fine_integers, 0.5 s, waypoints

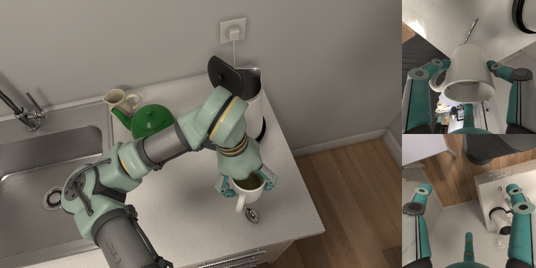R 382 16 469, 0 0 -100, 0 100 0, 142, tips 0 -82 147, 71 41 147, -71 41 147. L 360 338 178, 7 -25 -97, 82 57 -9, 72, tips 0 44 146, 40 -22 146, -36 -22 146. Camera 112 255 790, 41 33 -85, 54 -84 -7
38248,1640,46938,-9,-31394,32,14210,0,-8181,14669,7068,4080,14675,-7068,4079,14675,36021,33787,17790,13470,26227,-2816,7181,0,4409,14607,3956,-2238,14633,-3618,-2168,14628

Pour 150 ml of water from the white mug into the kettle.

38319,1596,46915,-8,-31396,0,14210,0,-8180,14669,7068,4079,14675,-7068,4079,14675,45449,30427,23846,19737,23111,-1186,5731,0,1939,13920,595,-385,13415,-529,-531,13430
